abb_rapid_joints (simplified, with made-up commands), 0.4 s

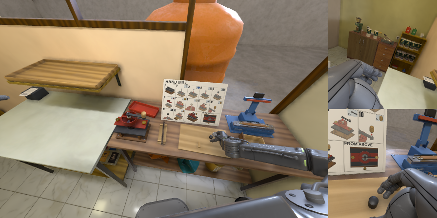R joints 31 78 -78 118 0 -56 145, 425 -368 58, 38 26 -89, 58 -82 0, 41, tips 12 13 105, 20 66 106, 5 66 106, -8 34 55, -18 32 50. L joints 13 142 -4 142 -111 78 5, 398 420 482, 79 25 -56, 30 -95 0, 81, tips 13 10 103, 18 -89 104, 3 -89 105, -11 -90 102, -24 -88 86. Torso joints 776. Base. Head -9 46. Camera 132 -13 667, 69 -10 -72, -15 -99 0
T_ROB_R: MoveAbsJ [31.1,78.3,-77.7,118.4,0.1,-56.1,145.2], v10, fine, tool0;
T_ROB_R: g_MoveTo 40.9;
T_ROB_R: Set_thumb [12.2,12.6,104.8];
T_ROB_R: Set_index [20.0,66.0,105.6];
T_ROB_R: Set_middle [4.7,66.1,105.8];
T_ROB_R: Set_ring [-8.5,33.9,55.3];
T_ROB_R: Set_little [-18.2,32.3,50.3];
T_ROB_L: MoveAbsJ [13.0,142.3,-4.2,142.0,-111.0,77.8,5.4], v10, fine, tool0;
T_ROB_L: g_MoveTo 80.6;
T_ROB_L: Set_thumb [12.6,10.3,103.3];
T_ROB_L: Set_index [17.8,-89.0,104.3];
T_ROB_L: Set_middle [3.3,-89.5,105.3];
T_ROB_L: Set_ring [-10.6,-90.1,102.1];
T_ROB_L: Set_little [-23.6,-87.9,85.7];
Set_torso [775.6];
Set_base [0.0,0.0,0.0];
Set_head [-8.6,45.8];

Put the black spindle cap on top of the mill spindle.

T_ROB_R: MoveAbsJ [31.6,74.4,-77.1,110.5,0.8,-52.2,143.6], v80, fine, tool0;
T_ROB_R: Set_thumb [12.3,12.3,104.8];
T_ROB_R: Set_middle [4.6,66.2,105.7];
T_ROB_R: Set_little [-18.0,32.3,50.4];
T_ROB_L: MoveAbsJ [12.9,142.3,-4.1,142.0,-111.0,77.8,5.4], v10, fine, tool0;
Set_base [0.0,0.1,0.0];
